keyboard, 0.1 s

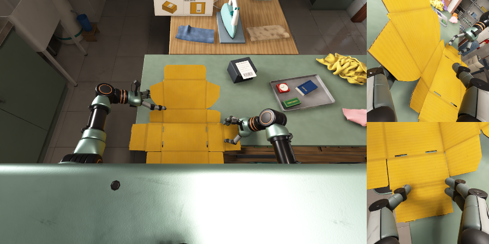R 211 741 277, -48 87 12, 11 -7 99, 69, tips 0 -43 145, 12 42 147, -12 43 147. L -114 665 403, 88 45 14, 35 -43 -83, 101, tips 0 59 146, 12 -59 147, -12 -59 147. Base. Head 0 66. Camera 1628, 0 91 41, 100 0 0

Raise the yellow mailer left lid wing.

R> d1 f6 s1
